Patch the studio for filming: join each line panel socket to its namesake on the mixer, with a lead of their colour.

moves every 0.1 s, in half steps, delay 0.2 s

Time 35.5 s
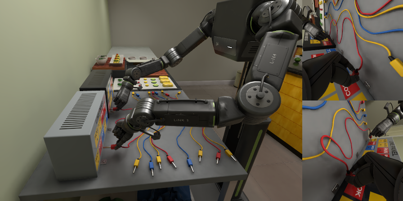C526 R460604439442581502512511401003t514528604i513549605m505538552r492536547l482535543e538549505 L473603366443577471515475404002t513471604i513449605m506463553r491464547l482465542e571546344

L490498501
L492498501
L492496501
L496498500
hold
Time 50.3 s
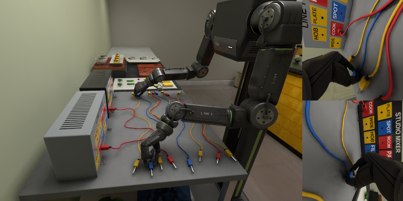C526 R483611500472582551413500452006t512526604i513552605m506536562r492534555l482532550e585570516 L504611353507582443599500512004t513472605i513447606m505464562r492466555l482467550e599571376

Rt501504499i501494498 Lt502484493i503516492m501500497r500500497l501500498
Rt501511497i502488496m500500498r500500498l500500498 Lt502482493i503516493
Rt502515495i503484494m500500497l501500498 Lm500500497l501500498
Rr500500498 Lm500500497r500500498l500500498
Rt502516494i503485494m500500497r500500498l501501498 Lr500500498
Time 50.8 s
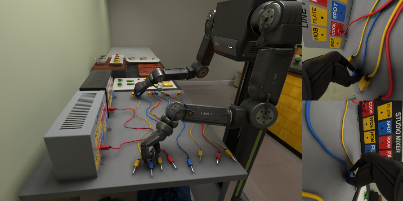C526 R483611500472582551413500452003t513527604i513550605m506537562r492534555l482532550e585570516 L504612353507582443599500512002t513471604i513450605m506464560r492466553l482467548e599571376

Rm500500497r500500498 Lm500500497r500500498l500500498
Rr499500498l500500498
Ri501484494m500500497r499500498l500500498 Lt503483494m500500497r500500498l500499498
hold
Rt502515495m500500498r500500498l500500498
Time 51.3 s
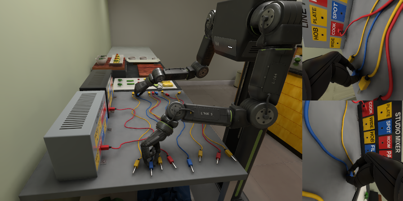C526 R483611500472582551412500452002t513528604i515549605m506537557r492534551l483533547e585569516 L504611353507582443599500512002t512471604i514450605m505463556r492467551l482467546e599571376

R502496500 L502496500m500499499r500499498l500499498
R502492502m500501498r500501498l500501498 L502488500500502500500
R502482500500496500500 L502476502500506500500
R500468500502492498500 L502462502500514500500
R500460498504486496500 L499456512500524498500m500500499r500499500
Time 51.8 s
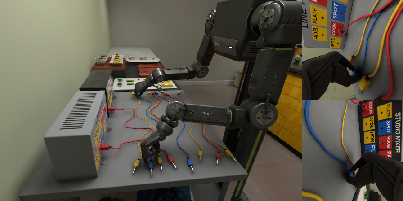C526 R483611500472582550413500452002t512528604i513549605m506537554r492534549l482533544e585569516 L504611353507582443599500512002t513471604i514450605m505463553r492466548l482465543e599571375

R496454496505478494500r500501499l500501499 L493454523498534498500
R492460495507472493500 L483462540498540496500
R485468492509468491500 L476472556497544494500
R483478488511466489500 L468480569497546492500r499499499
R479482486513464487500 L466484573497546490500
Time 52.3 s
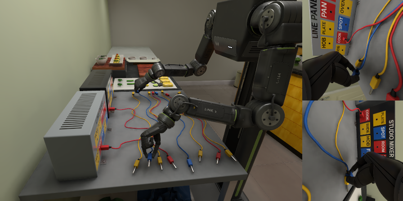C526 R482604500468581549419504442003t512528604i513549605m506538553r492536547l482535543e582567522 L503603356498581442600498495002t513471604i514450605m505463553r492465548l482465543e600570370

R480484484513464487500 L465484577499548490500
R479484486514464485500 L465484577499548492500
R477486485511464487500 L465484575499548492500
R477486485511464487500 L464486574499546492500
R477488485509464489500 L463488576499546492500
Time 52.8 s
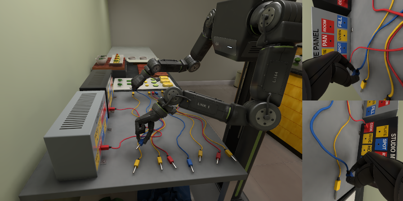C526 R478600497463579549436516425003t512528604i513549605m506538553r492536547l482535542e573562529 L495599371484581443592491462002t513471604i514450605m505463552r491464547l482465543e594568367

R477490485507464491500 L463490576500546496500
R477492485505464494500 L465492577502548498500
R478494483500462498500 L465496577502548500500
R478496483498460500500t504516495 L465496579504548502500
R475496485496460502500 L463498578504546502500t504483493i502515494
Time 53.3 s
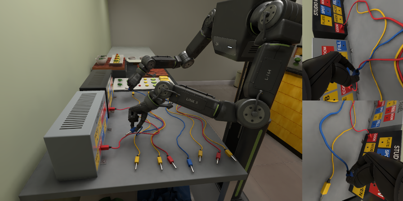C526 R472598493457579544459526413003t512528604i513549605m506538553r492536547l482535542e563557532 L486597387470581450574487434002t513471604i514450605m505463552r491464547l482465543e584565365

R475498485496460504500 L463498578504546502500
R474498485496462504500 L463498576504546502500
R473504487496462502500 L462500572504548502500
R471510487498464502500t501516494 L462504566504548502500
R471520489500466500500 L462514550504546502500
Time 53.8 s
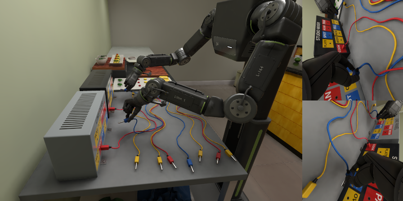C526 R467598490446579529485524404003t514528604i513549605m506538553r492536547l482535542e557552534 L478597404454581464548488413002t514471604i514449605m505463552r491464547l482465543e574562366

R473526491502470500500 L462526532502542500500
R476528495502476498500 L466530514502536500500
R482522496502484498500t500515494 L473528503500526500500t502484495i502517494
R490514497 L484518498500516500500
L494508497500508500500
